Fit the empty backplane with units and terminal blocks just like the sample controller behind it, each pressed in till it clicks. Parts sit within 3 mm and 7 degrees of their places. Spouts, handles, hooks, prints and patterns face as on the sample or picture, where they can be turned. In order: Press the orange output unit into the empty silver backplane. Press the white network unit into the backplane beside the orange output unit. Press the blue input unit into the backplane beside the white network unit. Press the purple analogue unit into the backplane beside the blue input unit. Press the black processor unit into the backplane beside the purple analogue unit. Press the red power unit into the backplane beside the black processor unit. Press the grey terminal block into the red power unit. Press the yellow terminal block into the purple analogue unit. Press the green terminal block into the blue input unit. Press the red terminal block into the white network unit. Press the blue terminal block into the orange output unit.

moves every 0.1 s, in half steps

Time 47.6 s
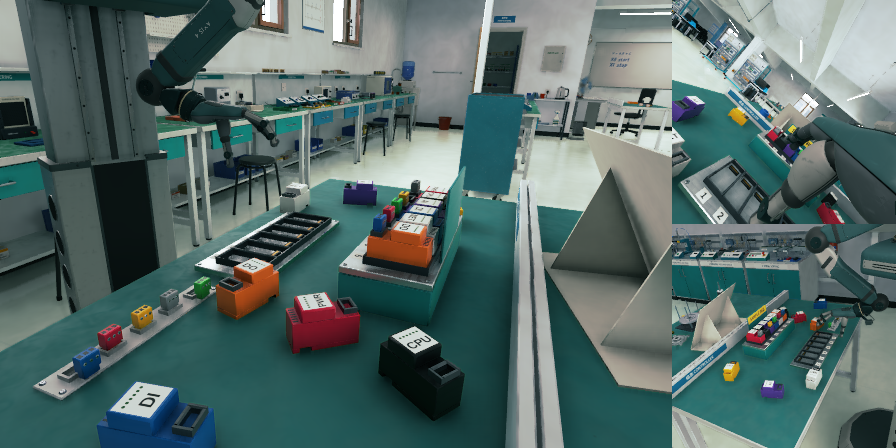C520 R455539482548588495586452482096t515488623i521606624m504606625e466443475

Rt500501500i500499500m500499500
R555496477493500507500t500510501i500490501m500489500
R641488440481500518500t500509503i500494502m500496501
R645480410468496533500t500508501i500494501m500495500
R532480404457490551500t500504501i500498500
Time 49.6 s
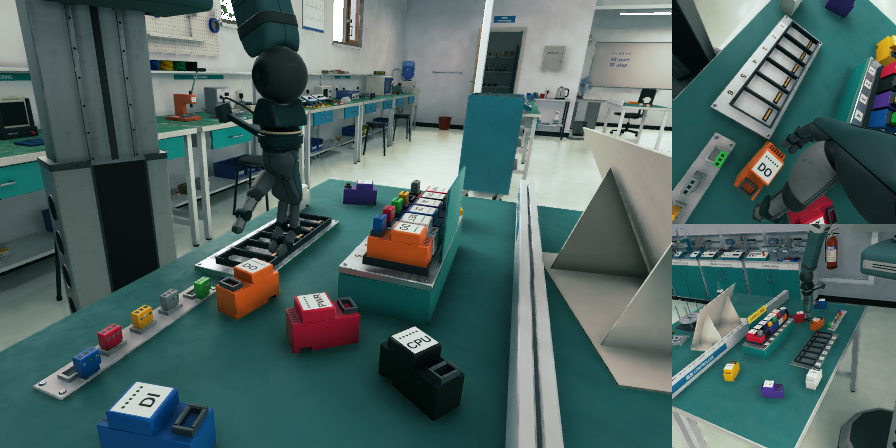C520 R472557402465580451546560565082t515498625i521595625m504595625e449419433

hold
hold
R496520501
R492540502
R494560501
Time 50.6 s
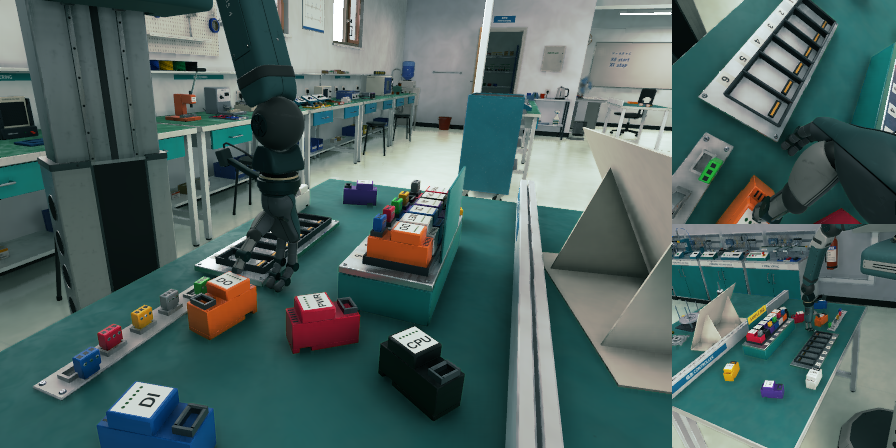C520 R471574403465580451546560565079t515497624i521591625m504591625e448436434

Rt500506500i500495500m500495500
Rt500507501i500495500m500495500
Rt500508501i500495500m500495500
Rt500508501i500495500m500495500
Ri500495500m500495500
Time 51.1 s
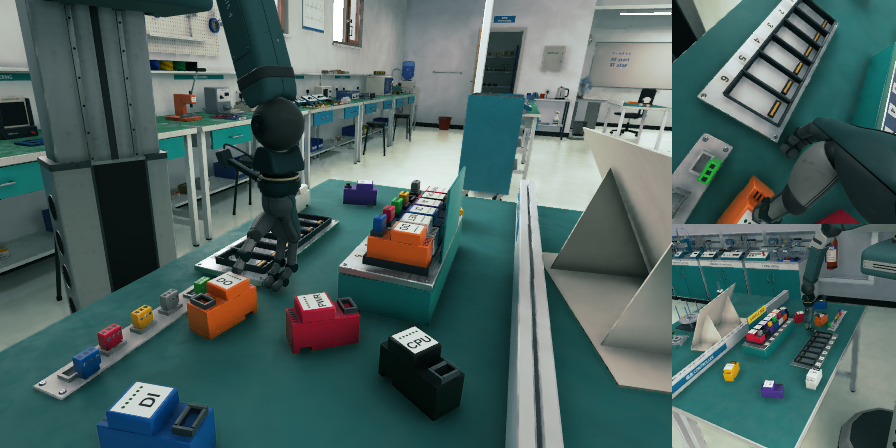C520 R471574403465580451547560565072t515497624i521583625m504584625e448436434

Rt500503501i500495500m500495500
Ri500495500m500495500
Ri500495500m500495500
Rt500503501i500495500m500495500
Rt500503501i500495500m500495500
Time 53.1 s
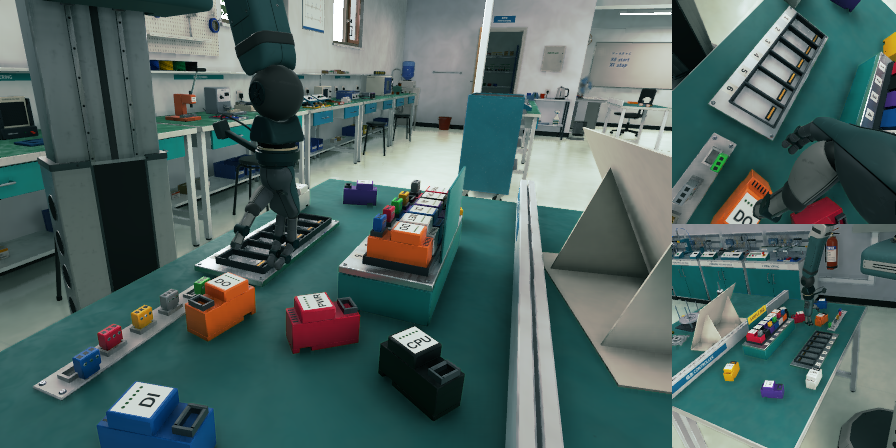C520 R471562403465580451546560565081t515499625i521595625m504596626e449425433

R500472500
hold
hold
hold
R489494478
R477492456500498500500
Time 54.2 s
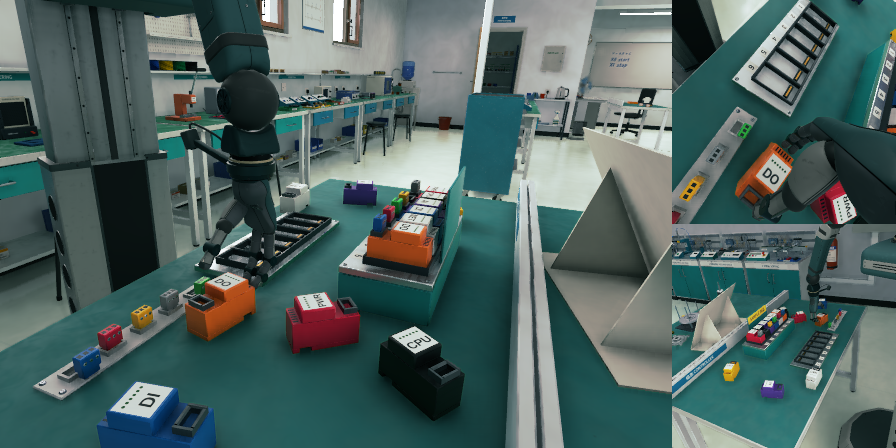C520 R463567389466580451545560566081t515499625i521595625m504596626e442431427

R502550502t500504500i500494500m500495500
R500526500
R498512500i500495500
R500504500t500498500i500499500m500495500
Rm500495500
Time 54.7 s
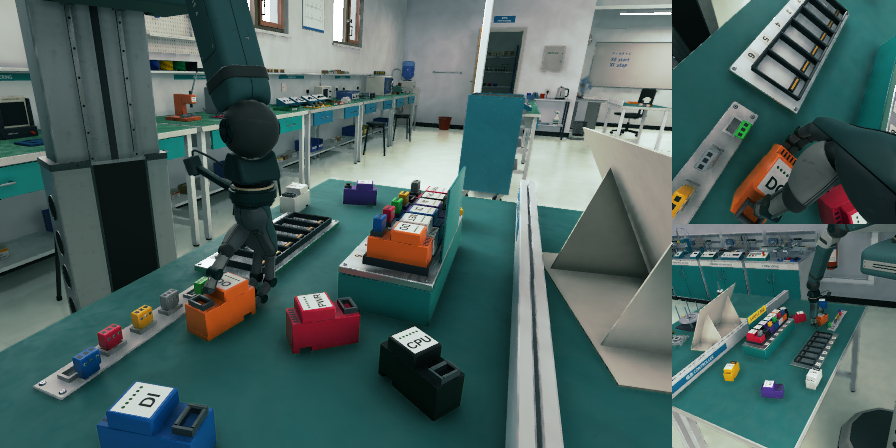C520 R464574389466580450545560566075t515500624i521590625m504590626e441439428

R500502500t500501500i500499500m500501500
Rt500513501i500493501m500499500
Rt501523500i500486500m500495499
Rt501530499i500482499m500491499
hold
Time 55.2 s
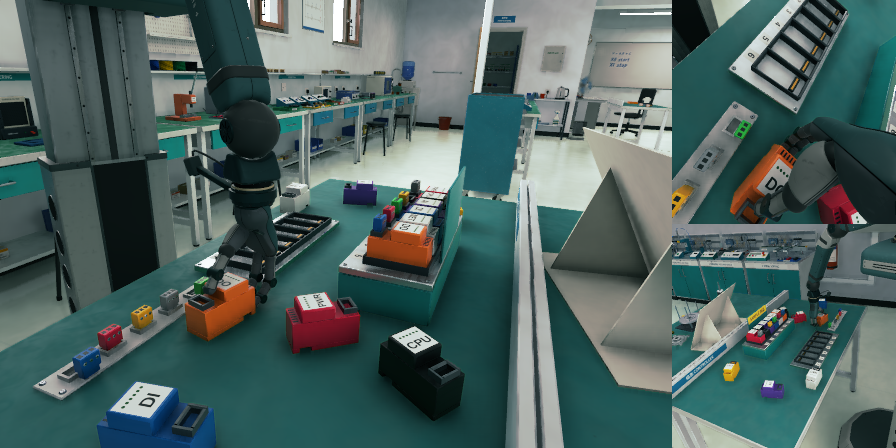C520 R464574389466580450545560566071t515502625i521587626m504588625e441439428

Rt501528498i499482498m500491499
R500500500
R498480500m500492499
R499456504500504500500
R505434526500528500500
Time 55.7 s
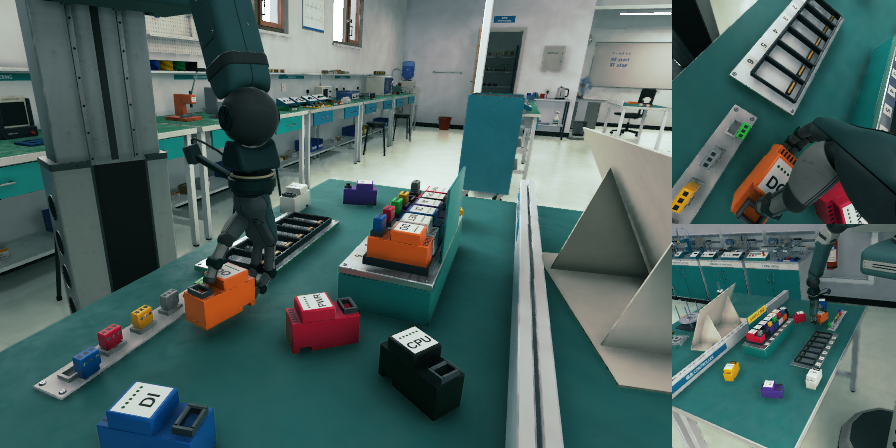C520 R464568390465580451547560564070t515503625i521588625m504589625e441434427

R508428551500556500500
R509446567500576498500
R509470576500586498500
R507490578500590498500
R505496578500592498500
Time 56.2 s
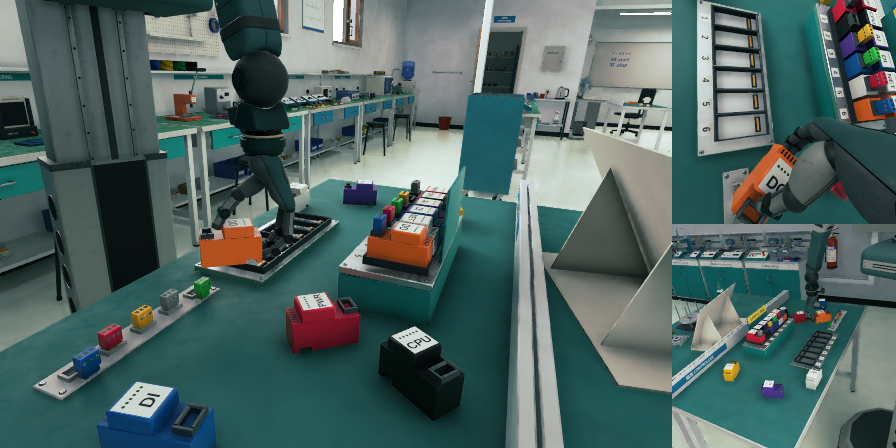C520 R465559409443581485579559518070t515504625i521588625m504589625e447419431

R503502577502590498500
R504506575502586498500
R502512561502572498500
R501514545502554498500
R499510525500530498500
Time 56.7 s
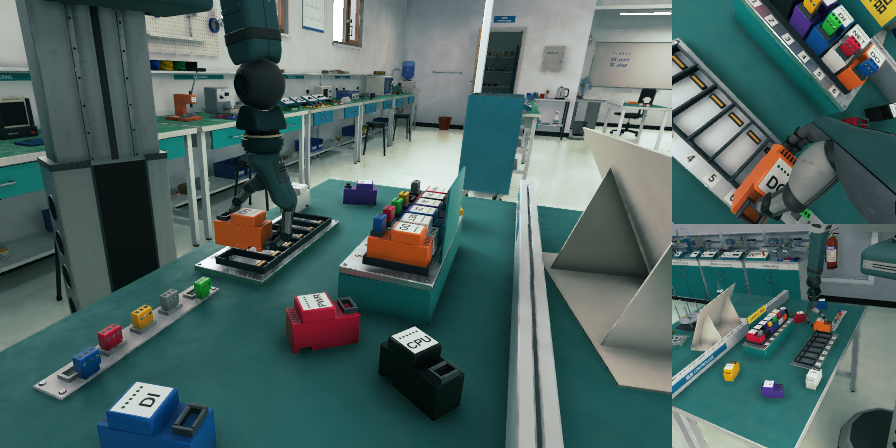C520 R466561426446582521575558469070t515504625i521588625m504589625e451417436

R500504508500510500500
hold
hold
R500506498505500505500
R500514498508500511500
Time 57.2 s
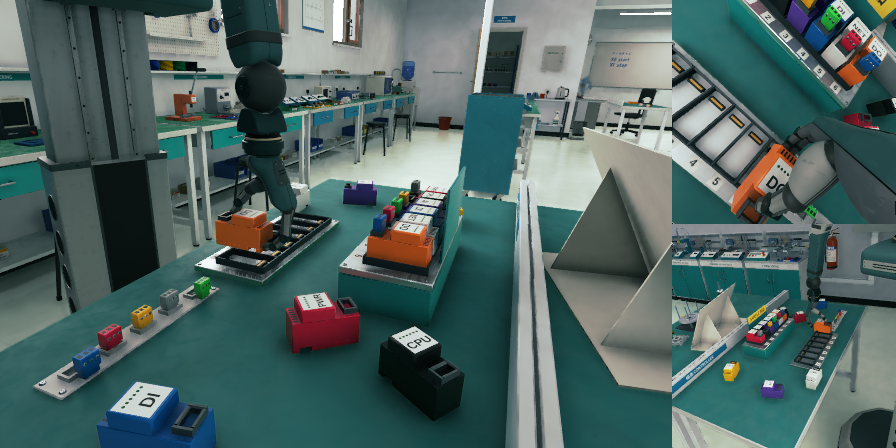C520 R465562427445580524573560469070t515504625i521588625m504589625e451418436

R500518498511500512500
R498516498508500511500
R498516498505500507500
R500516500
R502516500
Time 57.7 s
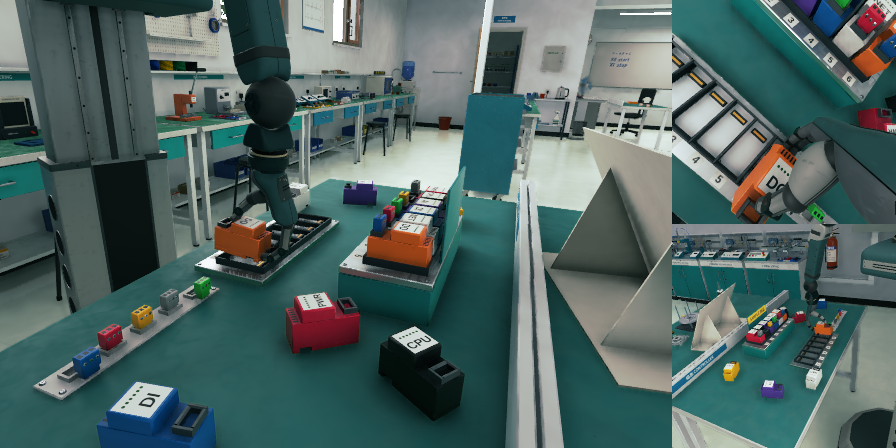C520 R465566426439575528569567472070t515504625i521588625m504589625e451425436

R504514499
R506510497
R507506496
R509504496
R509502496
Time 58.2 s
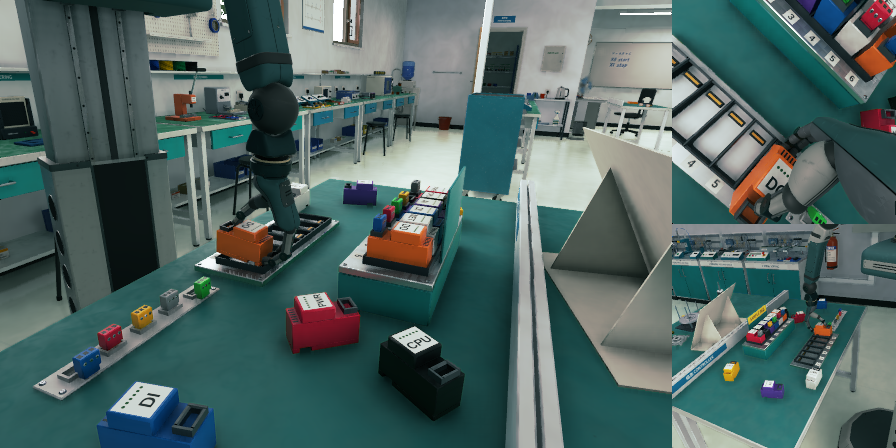C520 R466568426439574528569567472069t516502624i521586625m504586625e451428436

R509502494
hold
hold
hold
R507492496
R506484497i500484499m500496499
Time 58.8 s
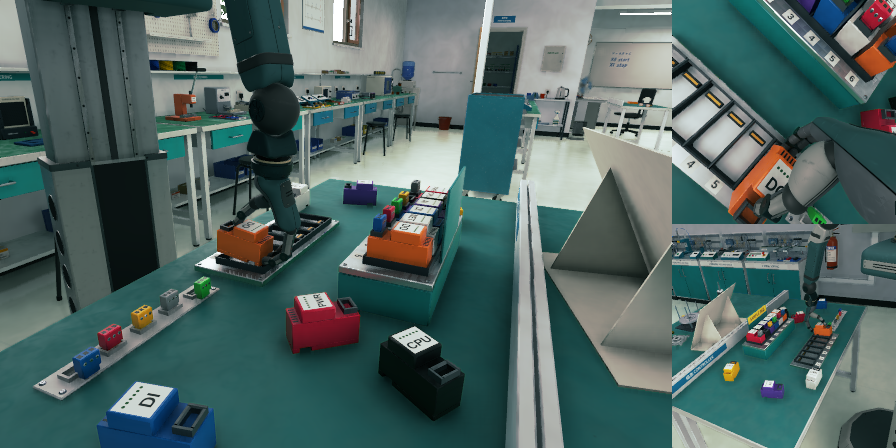C520 R467568426439575528569567472069t515502624i521586625m504586625e451428436

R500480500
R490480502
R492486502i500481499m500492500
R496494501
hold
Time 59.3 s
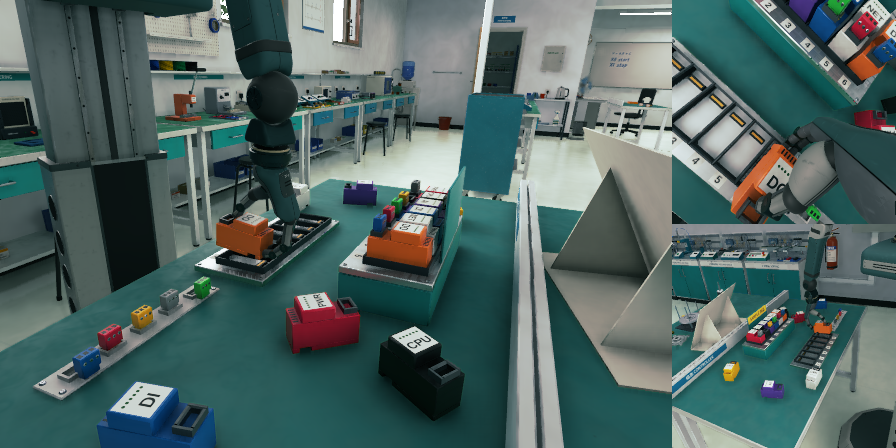C520 R466564426440575528569566472069t515504624i521588626m504588626e451423436

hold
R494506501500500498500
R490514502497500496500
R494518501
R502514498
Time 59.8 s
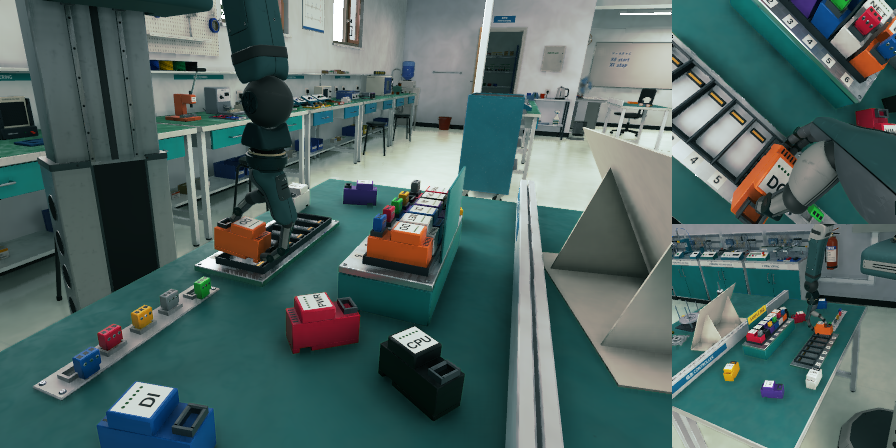C520 R465566426441576527570565471069t515504624i521587626m504588626e451425436

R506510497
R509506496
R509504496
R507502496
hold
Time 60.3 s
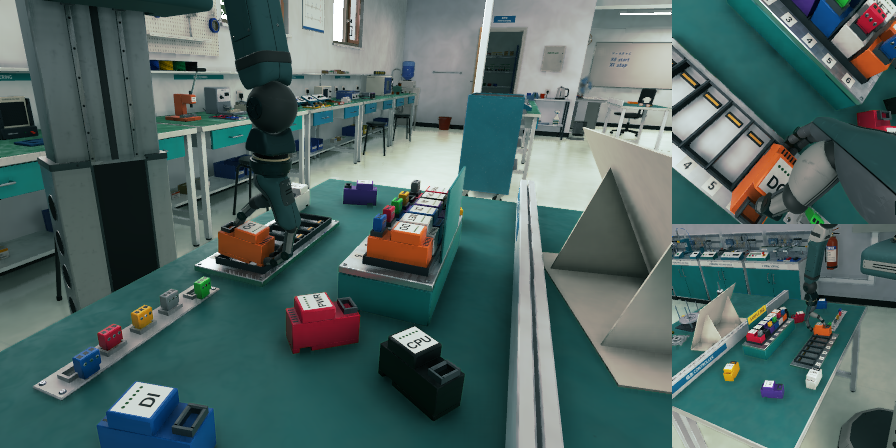C520 R467568425441576527570565471069t515504624i522587626m504587626e451427436

hold
R498502500492500491500t502524499i499483499m500493499
R494504503484498481500t502521500i499486499m500494499
R491504506481498475500t502519500i499487499m500495499
R491502506481498475500t501518500i499489499
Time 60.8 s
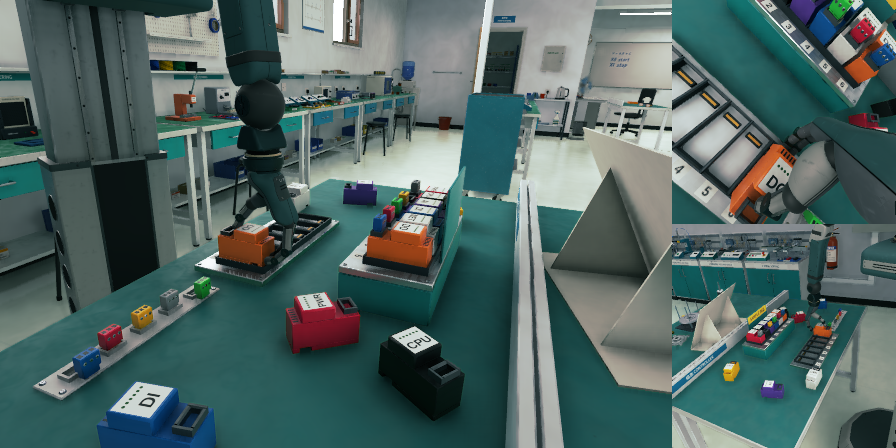C520 R466569426449584519577554467068t516504625i521587626m504587626e451424436

R495502505481498475500t501516500m500496499
R500502502481496477500t501515500
R502506500484496481500t501516499i499487499m500494499
R502514500487498484500t501516499i500488499m500494500
R500526500t500518499
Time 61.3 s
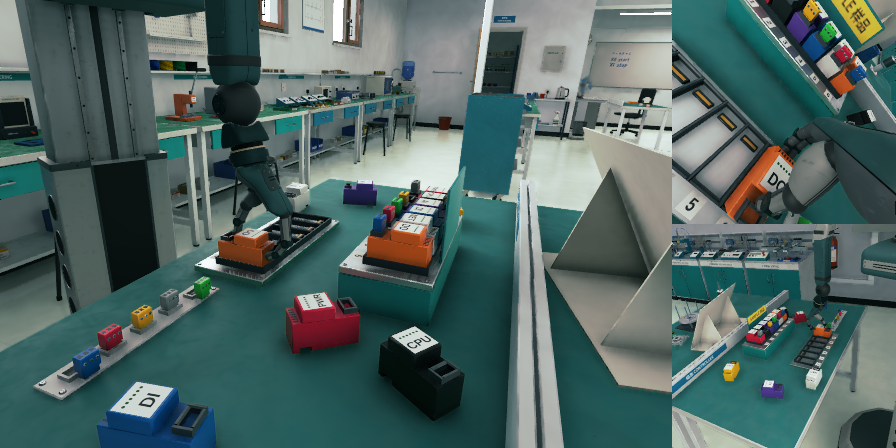C520 R467569426464593505586535462061t516504624i521579625m504581625e451422436

R498534502i500492499m500497500
R495534505t499522499
hold
Rm500499500
hold
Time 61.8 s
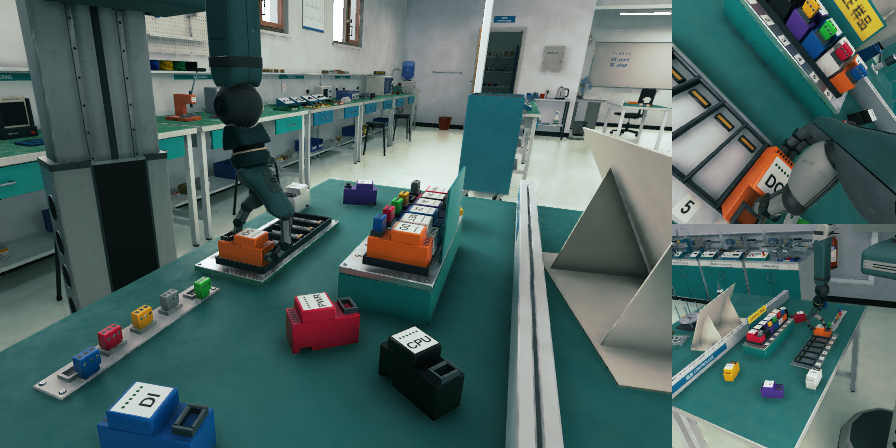C520 R467569425463593507585537462061t518501624i521576625m504578625e451423436

Rt499517500i500496500
R492516512t499506500i500499500
R491504514t500499500i500501500m500502500
R492500512t500495500i500502500m500504500
R498498509t501492500i500503500m500505500
R499494506t499493500i499511500m500509500
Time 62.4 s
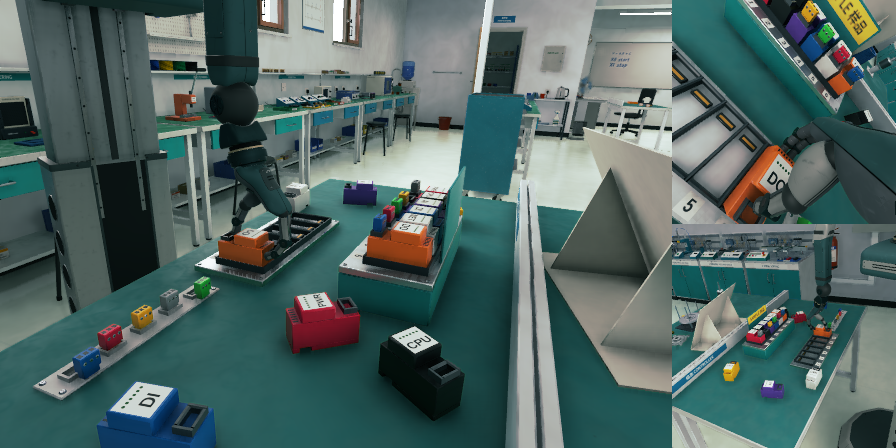C520 R466569426465594505586534462067t517500624i522581625m504582625e451422436

R503486504t498495500i499512500
R504472499t498503500i500508500
R503460504500498500500t499501500i500507500m500507500
R505444527500488502500t499502500i500504500
R507436556501476506500
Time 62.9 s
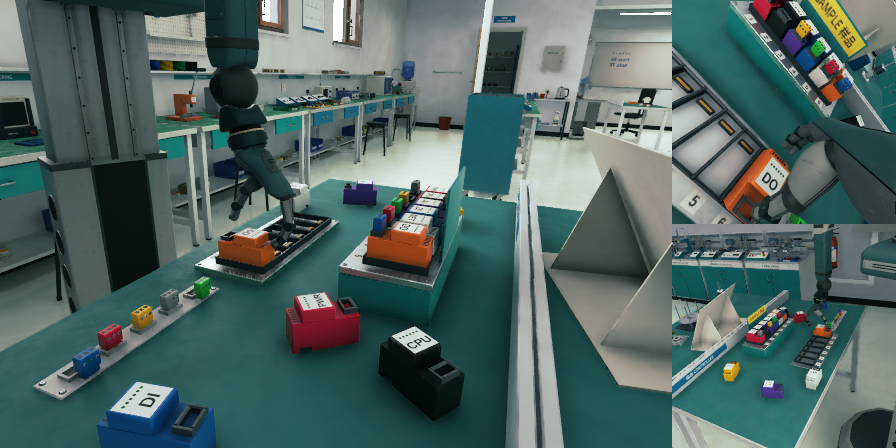C520 R467561428466594503587533465082t516497624i521595625m504593625e452413438

R511446588500462508500
R514462611500452512500t500501500
R514478626501446514500
R515486629503446514500
R516492631501444514500
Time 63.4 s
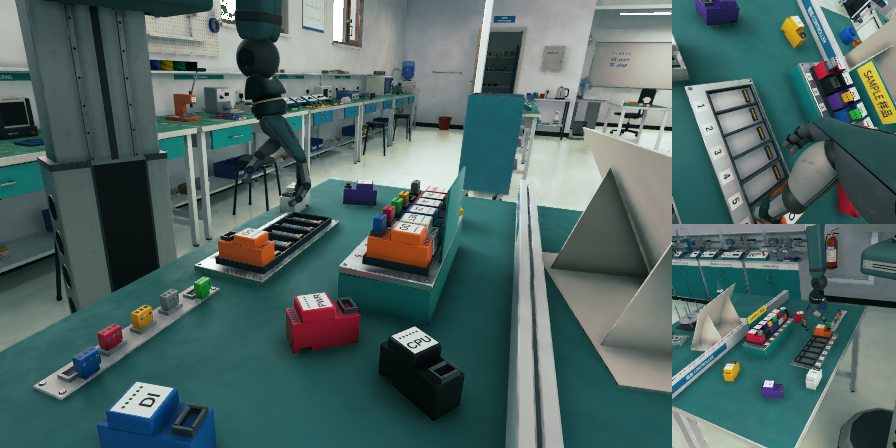C520 R470551454459590487591542502082t515498624i521595625m504595625e462403458

R514496632500444512500
R514500634500444512500
R514502634500444512500
R514504634498444513500
R512504634498444513500
